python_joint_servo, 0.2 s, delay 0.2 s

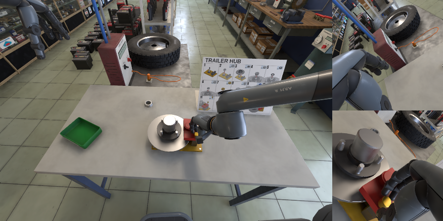R joints 103 78 -120 131 -134 40 -98, 436 -146 969, -2 2 -100, 96 27 -1, 24, tips 17 27 124, 25 66 125, 6 68 125, -13 40 64. L joints 50 81 -10 120 81 -98 44, 529 296 1317, 0 0 -100, -100 0 0, 96, tips 17 13 122, 29 -106 123, 6 -107 125, -18 -107 121. Torso joints 728. Head -2 49. Camera 128 -4 1480, 66 -2 -75, -4 -100 0
right.servo_j([1.805, 1.354, -2.086, 2.285, -2.346, 0.697, -1.703])
right.gripper.move(0.024)
right.move_thumb(0.017, 0.027, 0.124)
right.move_index(0.025, 0.066, 0.125)
right.move_middle(0.006, 0.068, 0.125)
right.move_ring(-0.013, 0.040, 0.064)
left.servo_j([0.873, 1.419, -0.168, 2.086, 1.409, -1.703, 0.777])
left.gripper.move(0.096)
left.move_thumb(0.017, 0.013, 0.122)
left.move_index(0.029, -0.106, 0.123)
left.move_middle(0.006, -0.107, 0.125)
left.move_ring(-0.018, -0.107, 0.121)
torso.move(0.728)
head.move(-0.038, 0.851)

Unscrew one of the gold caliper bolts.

right.servo_j([1.687, 1.074, -1.858, 2.190, -2.154, 1.368, -0.961])
right.gripper.move(0.023)
right.move_middle(0.006, 0.067, 0.125)
right.move_ring(-0.013, 0.040, 0.066)
left.servo_j([0.874, 1.418, -0.169, 2.086, 1.409, -1.703, 0.777])
head.move(-0.037, 0.850)
